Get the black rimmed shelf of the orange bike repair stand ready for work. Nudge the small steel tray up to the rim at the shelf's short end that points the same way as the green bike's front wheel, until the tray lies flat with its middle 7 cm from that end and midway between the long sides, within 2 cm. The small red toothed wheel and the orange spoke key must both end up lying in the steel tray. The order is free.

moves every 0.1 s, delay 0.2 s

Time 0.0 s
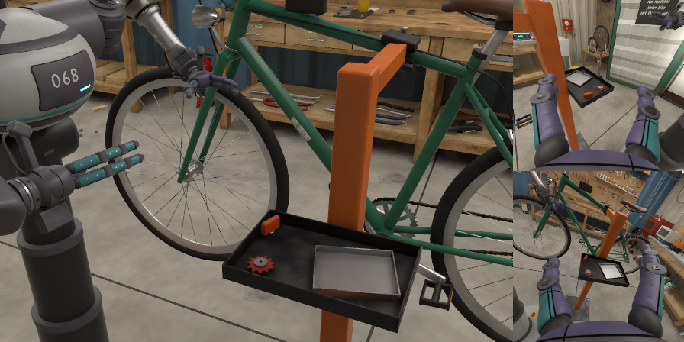C528 R455564375552507585579458455083t500450596i508549597m492549597e384534341 L474584497541507409409502459083t500550596i508451597m492451597e422538542

hold
R500502500 L500502500
R500506500e500507500 L500506500e500507500
R500513500e499514500 L500513500e499513500
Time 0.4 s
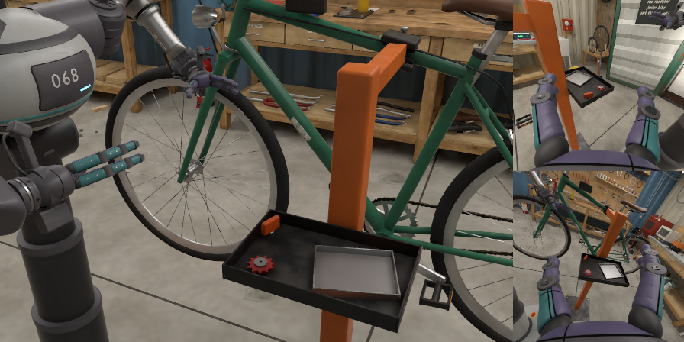C528 R455564375552507585579458455083t500450596i508549597m492549597e384534341 L474584497541507409409502459083t500550596i508451597m492451597e422538542

R500519500e500519500 L500519500e500519500
R500523500e501521500 L500523500e502522500
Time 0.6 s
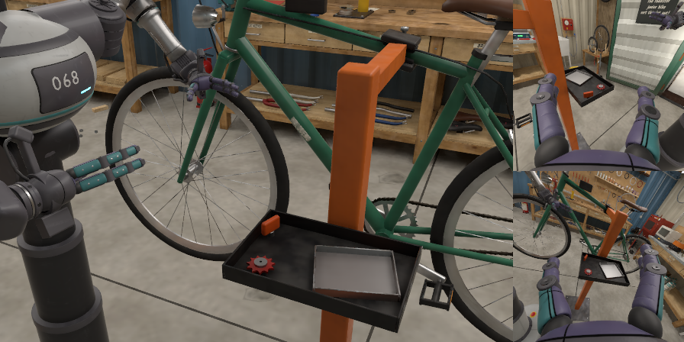C528 R455567375552507585579458455083t500450596i508549597m492549597e384537341 L474587497541507409409502459083t500550596i508451597m492451597e422541542

R500526500e502523500 L500526500e502525500
R500525500e501523500 L500525500e501524500
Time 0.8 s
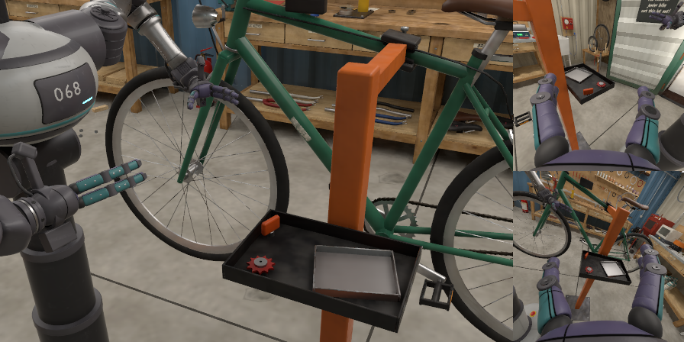C528 R455572375552507585579458455083t500450596i508549597m492549597e384542341 L474592497541507409409502459083t500550596i508451597m492451597e423546542

R500522500e500523500 L500522500e500522500
R500521500e499523500 L500522500e500522500
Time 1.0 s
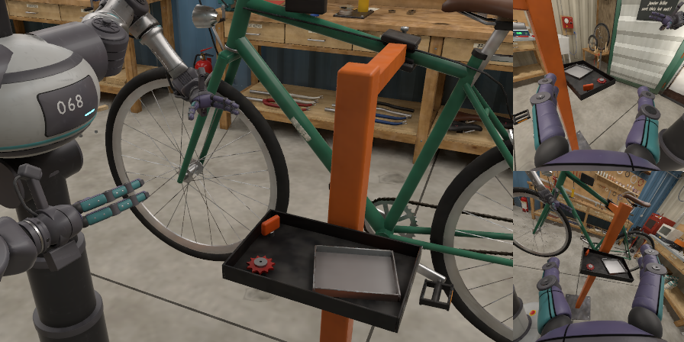C528 R455578375552507585579458455083t500450596i508549597m492549597e385547341 L475598497541507409409502459083t500550596i508451597m492451597e423551542

R500523500e500523500 L500523500e500523500
R500522500e500522500 L500521500e499522500
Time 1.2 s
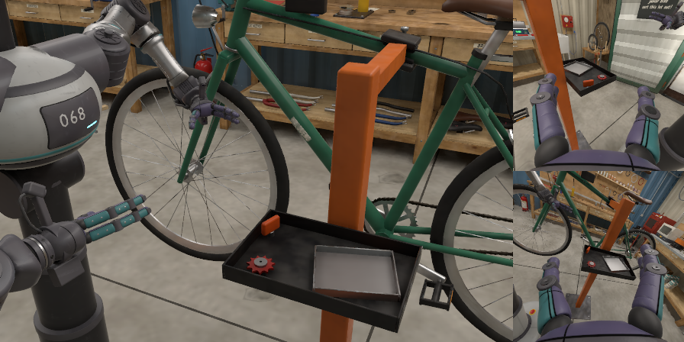C528 R455583375552507585579458455083t500450596i508549597m492549597e385552341 L474603497541507409409502459083t500550596i508451597m492451597e423556542

R500521500e500521500 L500521500e499521500
R499520500e500521500 L499521500e500521500
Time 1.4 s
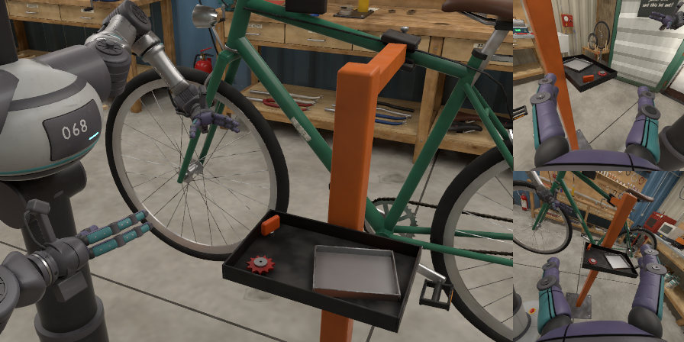C528 R455588375552507585579458455083t500450596i508549597m492549597e385557341 L475608497541507409409502459083t500550596i508451597m492451597e423561542

R500521500e500521500 L500521500e500521500
R500520500e500521500 L500520500e499521500
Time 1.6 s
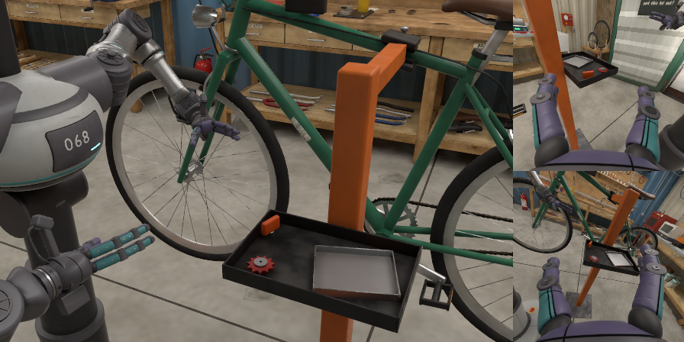C528 R455592375552507585579458455083t500450596i508549597m492549597e385561341 L474613497541507409409502459083t500550596i508451597m492451597e423566542

R500518500e499520500 L500518500e499519500
R500514500e498518500 L500514500e498516499
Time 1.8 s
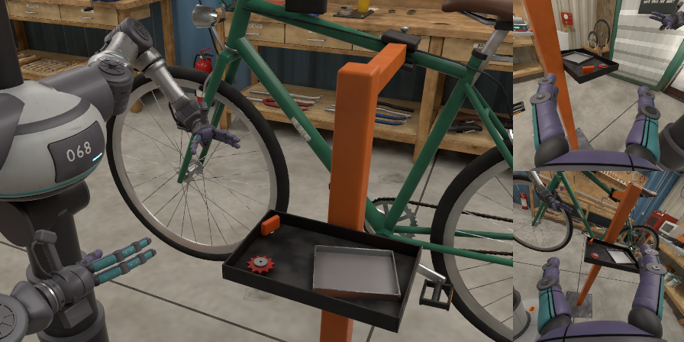C528 R455597375552507585579458455083t500450596i508549597m492549597e385566341 L474617497541507409409502459083t500550596i508451597m492451597e423571542

R500509500e498512501 L500509500e497511499
hold
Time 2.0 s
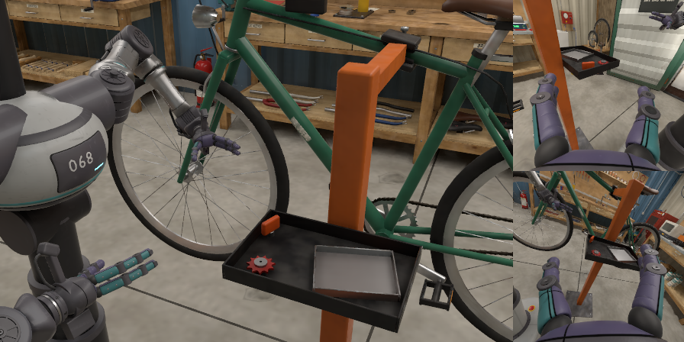C528 R455600375552507585579458455083t500450596i508549597m492549597e384570341 L474621497541507409409502459083t500550596i508451597m492451597e423574542

hold
hold
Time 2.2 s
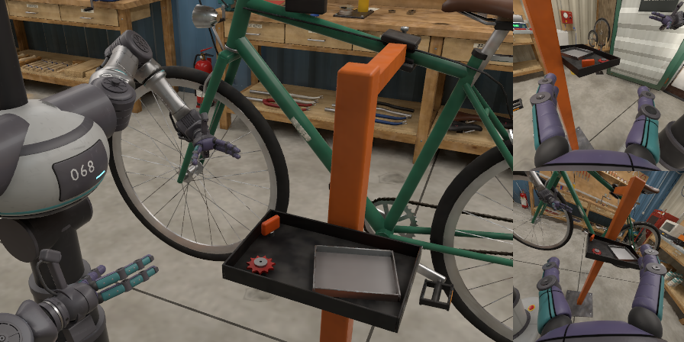C528 R455601375552507585579458455083t500450596i508549597m492549597e384571341 L474621497541507409409502459083t500550596i508451597m492451597e422576542

L500500500
hold
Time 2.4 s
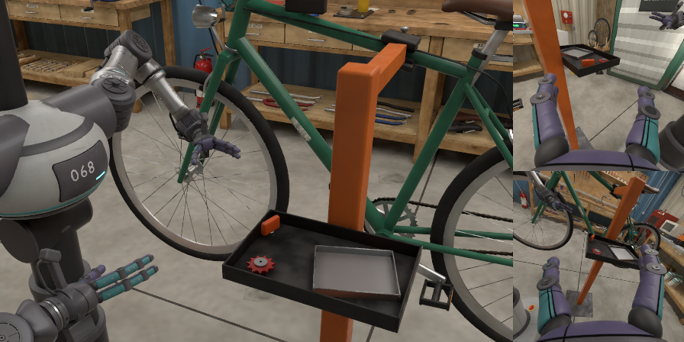C528 R455601375552507585579458455083t500450596i508549597m492549597e384571341 L474621497541507409409502459083t500550596i508451597m492451597e422575542

Le503497500
Le511492499
Le516489498
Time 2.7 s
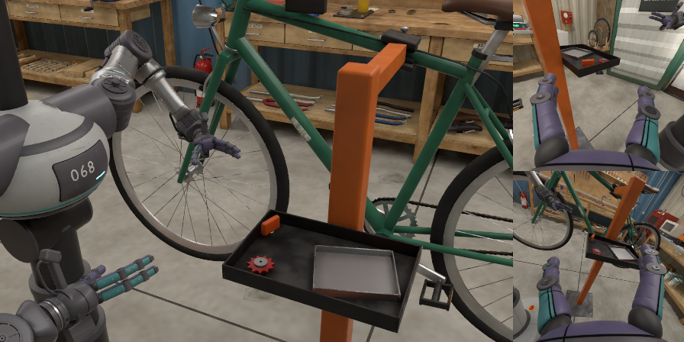C528 R455601375552507585579458455083t500450596i508549597m492549597e384571341 L474621497541507409409502459083t500550596i508451597m492451597e422575542

Le517489497
Le516490497
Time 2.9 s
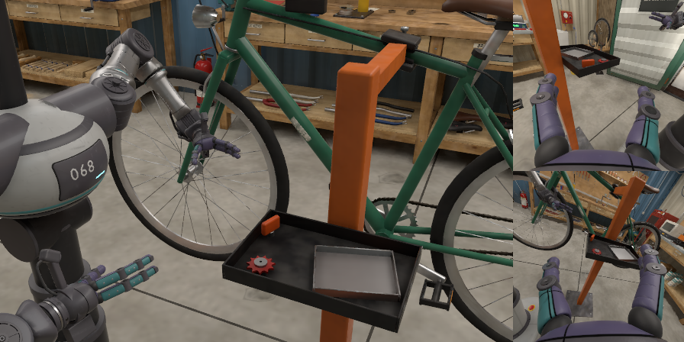C528 R455601375552507585579458455083t500450596i508549597m492549597e384571341 L474621497541507409409502459083t500550596i508451597m492451597e426572541

Le515492497
Le516492496
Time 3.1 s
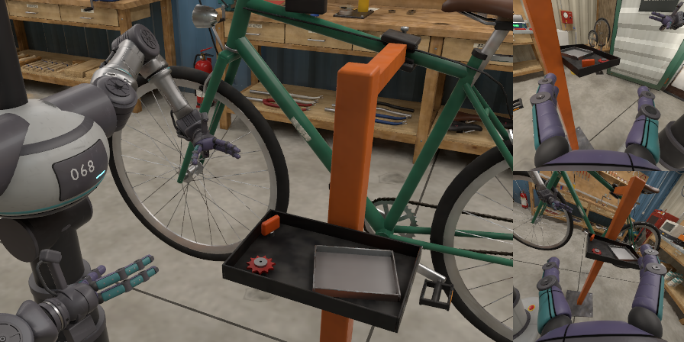C528 R455601375552507585579458455083t500450596i508549597m492549597e384571341 L474621497541507409409502459083t500550596i508451597m492451597e429570541

L501500499t500498500i500502500m500502500e514493496
L505500494502499502500t500495500i500505500m500505500
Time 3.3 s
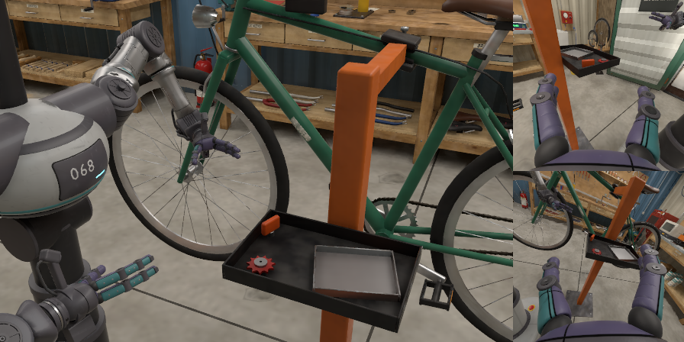C528 R455601375552507585579458455083t500450596i508549597m492549597e384571341 L474621497541507409409502459083t500550596i508451597m492451597e433568540

L511499488504499503500t500492500i500508500m500508500
L519497481507498505500t500490500i500510500m500510500
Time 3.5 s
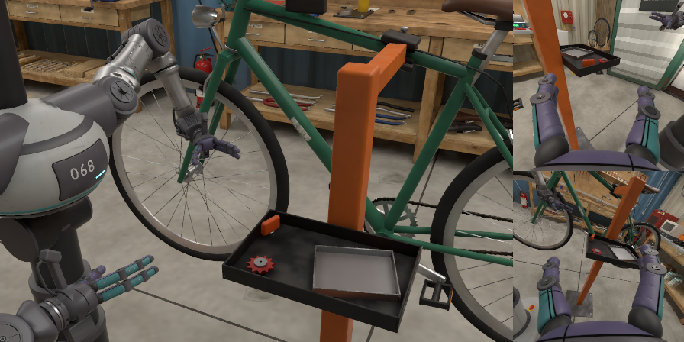C528 R455601375552507585579458455083t500450596i508549597m492549597e384571341 L475621496541508409409502459083t500549596i508452597m492452597e435567539

L524495475509496508500t500494501i500501500m500501500
L525493472510495509500t500494501i500504501m500504501
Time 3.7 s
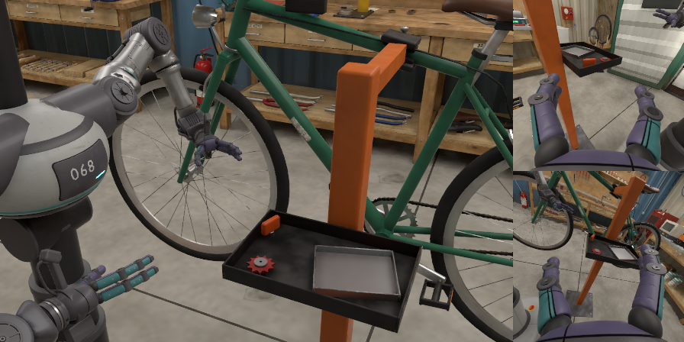C528 R455601375552507585579458455083t500450596i508549597m492549597e384571341 L478621493541512410409501458075t500544596i508457597m492457597e435567539

L524492471511496509500t500502500i500501500m500501500
L523492470512495510500t500500499i500504499m500504499
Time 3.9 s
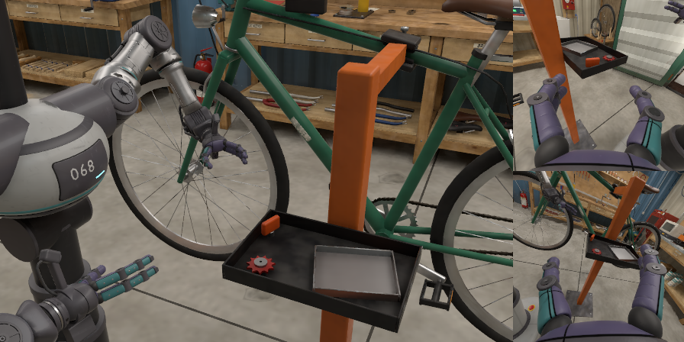C528 R455601375552507585579458455083t500450596i508549597m492549597e384571341 L484620487543521412411498455069t500540597i508459597m492459597e435566539

L521492470512494510500t500499499i500503499m500503499
L518492470512494509500t500497499
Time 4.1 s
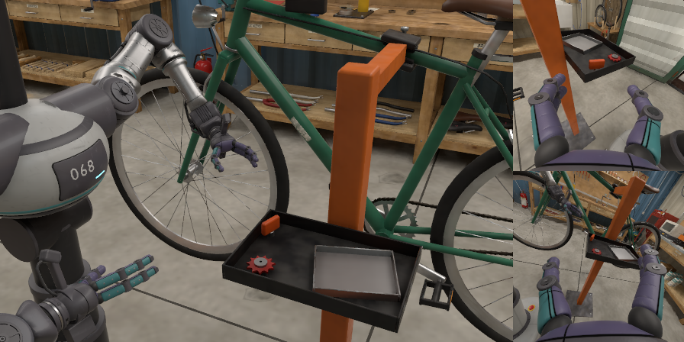C528 R455601375552507585579458455083t500450596i508549597m492549597e384571341 L489618481544532416412495452067t500539597i508461597m492461597e438566538

L516493470512494508500t500495501i500504501m500504501
L514494473510494507500t500501500i500501500m500501500
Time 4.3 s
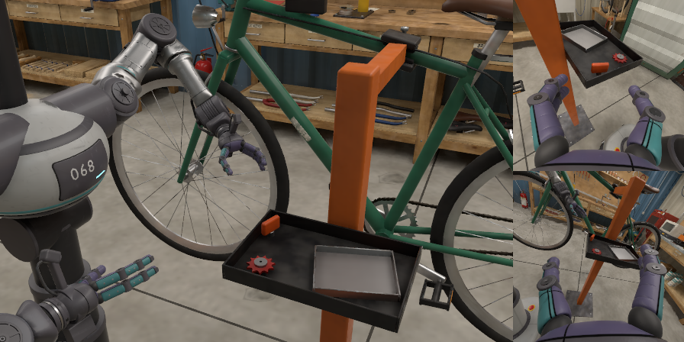C528 R455601375552507585579458455083t500450596i508549597m492549597e384571341 L494617474545543421415493448064t500538596i508463597m492463597e442565537

L511496476508494506500t500501500i500502500m500502500e521515496
L508498477508495506500t500495500i500505500m500505500e517548507
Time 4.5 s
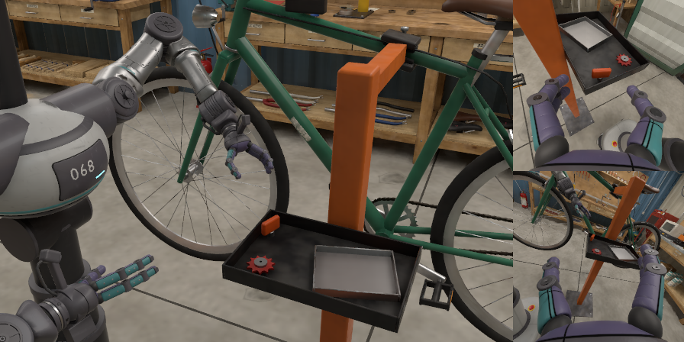C528 R455601375552507585579458455083t500450596i508549597m492549597e384571341 L497616468545552428418492444060t500536597i508465597m492465597e448563534

L504501472509497508500t500499500i500499500m500499500
L504503467511495509500
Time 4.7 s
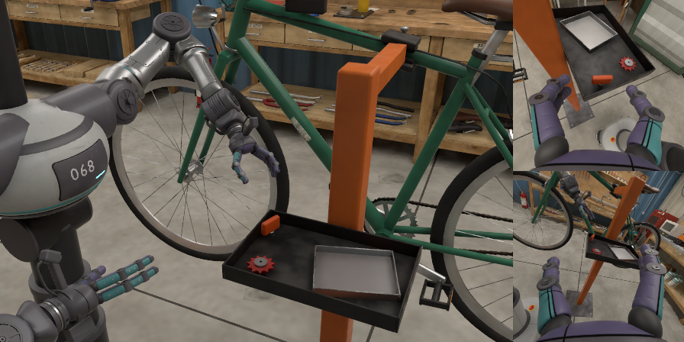C528 R455601375552507585579458455083t500450596i508549597m492549597e384571341 L499615463546558433421492439061t500537596i508466597m492466597e452573535

L503506465512493509500e543562460
L500509464513492508500e541537453
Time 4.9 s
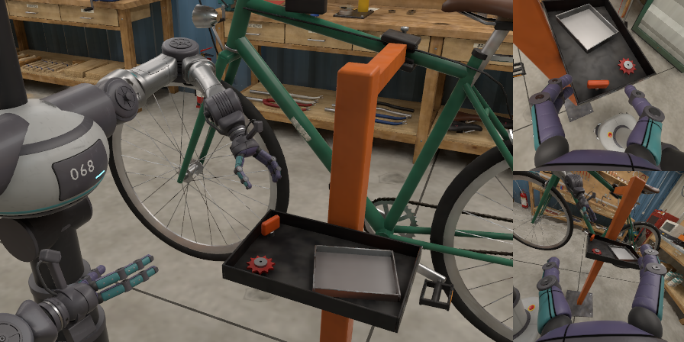C528 R455601375552507585579458455083t500450596i508549597m492549597e384571341 L500616457543566438423491437057t500535597i508467597m492467597e460591531

L497512464513493508500e536521450
L495514464512493508500e530510451
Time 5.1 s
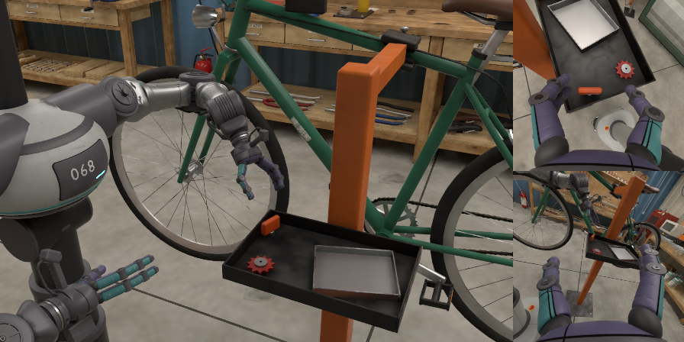C528 R455601375552507585579458455083t500450596i508549597m492549597e384571341 L501618449542574447427492432060t500536597i508465597m492465597e469600521

L492517466511493507500e523505452
L491518468511493505500e517505455
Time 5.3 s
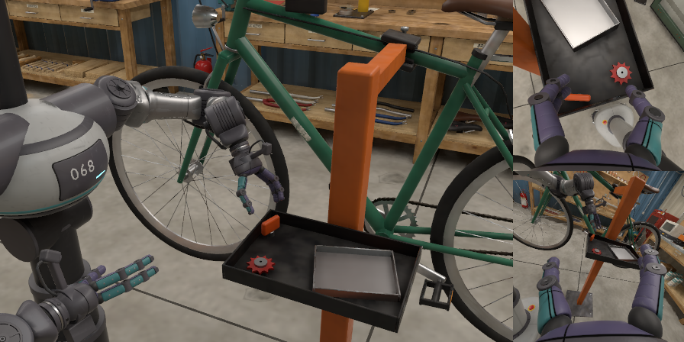C528 R455601375552507585579458455083t500450596i508549597m492549597e384571341 L500621441539581456431494428060t500536597i508465597m492465597e476602510

L492516475508495504500e509507463
L494511483505497503500
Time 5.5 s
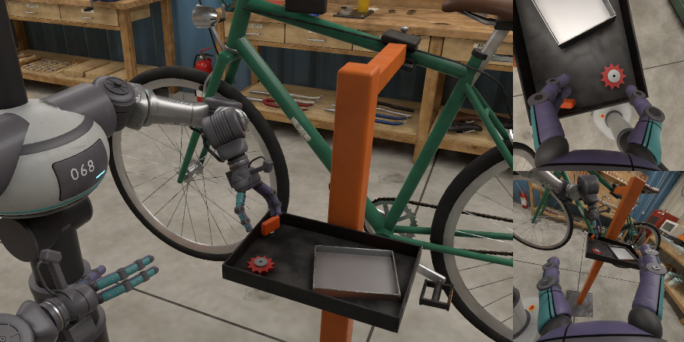C528 R455601375552507585579458455083t500450596i508549597m492549597e384571341 L498625434537586465435497424060t500536597i508465597m492465597e480603500

L497506492
L499502498
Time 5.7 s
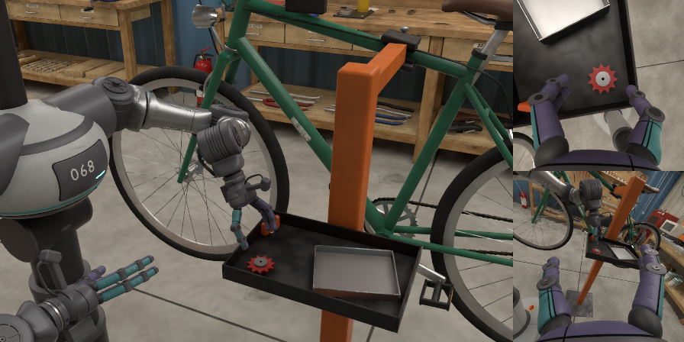C528 R455601375552507585579458455083t500450596i508549597m492549597e384571341 L496628429536589471438500422060t500536597i508465597m492465597e481604494

hold
hold
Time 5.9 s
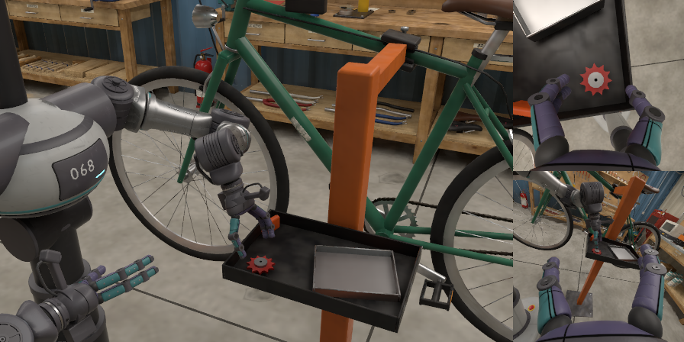C528 R455601375552507585579458455083t500450596i508549597m492549597e384571341 L496629427536589473438500421060t500536597i508465597m492465597e481605493

L501505500t500499500i500501500m500501500
L502510499500499500500t500496500i500505500m500505500
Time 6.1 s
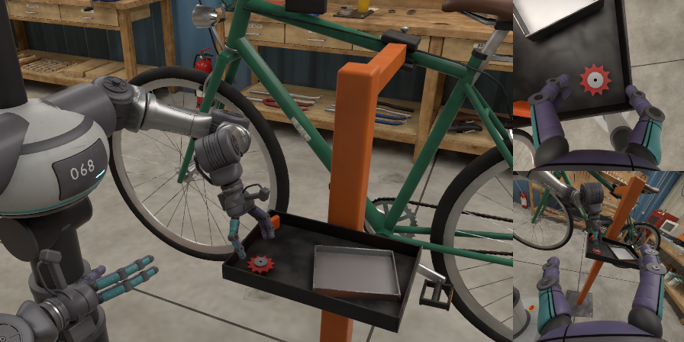C528 R455601375552507585579458455083t500450596i508549597m492549597e384571341 L496629427536589472438500421060t500536597i508465597m492465597e481605493

L502513498
L502515498t500496500i500505500m500505500
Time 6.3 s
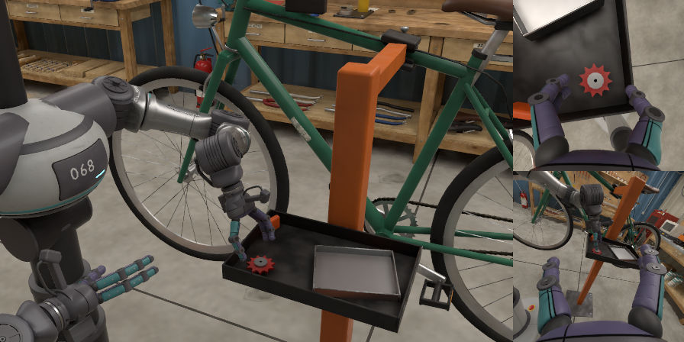C528 R455601375552507585579458455083t500450596i508549597m492549597e384571341 L497631427536589473439500421058t500535597i508466597m492466597e481605493

L501515500i500505500m500505500
L501513500i500505500m500505500
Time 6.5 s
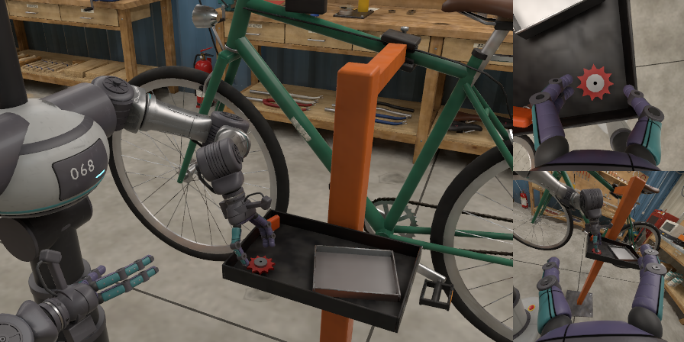C528 R455601375552507585579458455083t500450596i508549597m492549597e384571341 L497634427536589473439500421052t500533596i508469597m492469597e480607493

L500509500t500498500i500505500m500505500
L500505500t500497500i500505500m500505500
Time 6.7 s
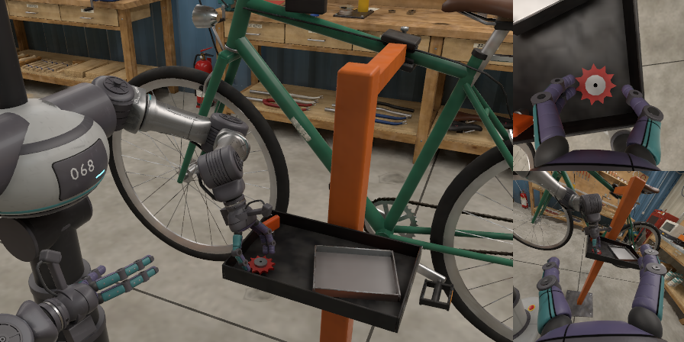C528 R455601375552507585579458455083t500450596i508549597m492549597e384571341 L497637427536589473439500421049t500532597i508472597m492472597e480608493

Lt500497500i500505500m500505500
L500502500500500501500t500497500i500505500
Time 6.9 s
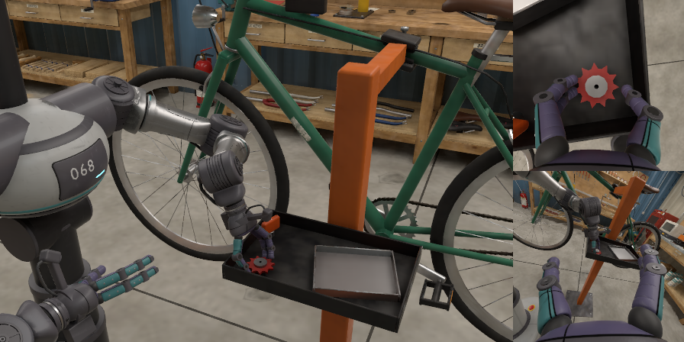C528 R455601375552507585579458455083t500450596i508549597m492549597e384571341 L497638427536589473439500421046t500530596i508474597m492473597e480608493

Lt500497500i500505500m500505500
Lt500496500i500505500
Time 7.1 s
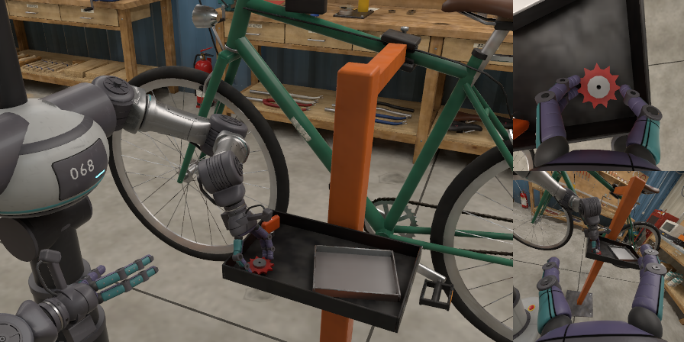C528 R455601375552507585579458455083t500450596i508549597m492549597e384571341 L497638427536589473439500421042t500529596i508477597m492474596e480608493

Lt500496500i500505500
Lt500500499i500501500
